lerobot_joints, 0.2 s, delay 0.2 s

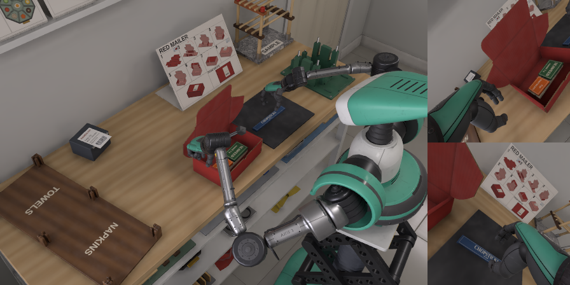R joints 83 73 -84 115 52 -65 60, 519 -294 107, 0 0 -100, 99 -16 1, 44, tips 15 18 124, 24 76 125, 6 76 125, -10 40 66, -21 39 60. L joints 57 50 -35 110 61 -83 18, 528 193 201, 1 -1 -100, -92 40 -1, 28, tips 15 -25 124, 24 -68 125, 7 -68 125, -10 -40 66, -21 -39 60. Torso joints 271. Base. Camera -58 1030 1330, 38 -59 -71, -84 -55 0
{"right_j1.pos": 82.9, "right_j2.pos": 72.6, "right_j3.pos": -84.1, "right_j4.pos": 115.0, "right_j5.pos": 52.1, "right_j6.pos": -64.5, "right_j7.pos": 60.1, "right_grip.pos": 45, "right_thumb_x.pos": 15.3, "right_thumb_y.pos": 17.5, "right_thumb_z.pos": 124.2, "right_index_x.pos": 23.7, "right_index_y.pos": 76.1, "right_index_z.pos": 125.2, "right_middle_x.pos": 6.4, "right_middle_y.pos": 75.9, "right_middle_z.pos": 125.0, "right_ring_x.pos": -10.0, "right_ring_y.pos": 40.1, "right_ring_z.pos": 66.1, "right_little_x.pos": -21.2, "right_little_y.pos": 38.9, "right_little_z.pos": 60.0, "left_j1.pos": 56.8, "left_j2.pos": 49.9, "left_j3.pos": -34.9, "left_j4.pos": 110.5, "left_j5.pos": 61.1, "left_j6.pos": -83.4, "left_j7.pos": 18.2, "left_grip.pos": 29, "left_thumb_x.pos": 15.1, "left_thumb_y.pos": -25.4, "left_thumb_z.pos": 124.3, "left_index_x.pos": 23.7, "left_index_y.pos": -68.5, "left_index_z.pos": 125.3, "left_middle_x.pos": 6.5, "left_middle_y.pos": -68.2, "left_middle_z.pos": 125.1, "left_ring_x.pos": -9.9, "left_ring_y.pos": -40.2, "left_ring_z.pos": 66.1, "left_little_x.pos": -21.3, "left_little_y.pos": -39.2, "left_little_z.pos": 59.7, "t1.pos": 270.5, "forward.pos": 0.0, "left.pos": 0.0, "turn_left.pos": 0.0}

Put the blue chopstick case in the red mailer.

{"right_j1.pos": 82.6, "right_j2.pos": 73.4, "right_j3.pos": -83.9, "right_j4.pos": 114.4, "right_j5.pos": 52.5, "right_j6.pos": -63.9, "right_j7.pos": 59.3, "right_grip.pos": 46, "right_thumb_x.pos": 15.4, "right_thumb_y.pos": 17.2, "right_thumb_z.pos": 124.2, "right_index_x.pos": 23.9, "right_index_y.pos": 77.0, "right_index_z.pos": 125.3, "right_middle_x.pos": 6.4, "right_middle_y.pos": 76.1, "right_middle_z.pos": 125.0, "right_ring_x.pos": -10.3, "right_ring_y.pos": 40.2, "right_ring_z.pos": 65.8, "right_little_x.pos": -20.3, "right_little_y.pos": 38.9, "right_little_z.pos": 59.8, "left_j1.pos": 56.9, "left_j2.pos": 49.9, "left_j3.pos": -34.9, "left_j4.pos": 110.5, "left_j5.pos": 61.1, "left_j6.pos": -83.5, "left_j7.pos": 18.2, "left_grip.pos": 29, "left_thumb_x.pos": 15.0, "left_thumb_y.pos": -25.2, "left_thumb_z.pos": 124.3, "left_index_x.pos": 23.7, "left_index_y.pos": -68.8, "left_index_z.pos": 125.3, "left_middle_x.pos": 6.8, "left_middle_y.pos": -68.3, "left_middle_z.pos": 125.4, "left_ring_x.pos": -10.0, "left_ring_y.pos": -40.5, "left_ring_z.pos": 66.3, "left_little_x.pos": -20.6, "left_little_y.pos": -38.8, "left_little_z.pos": 59.8, "t1.pos": 270.5, "forward.pos": -0.1, "left.pos": 0.0, "turn_left.pos": 0.0}
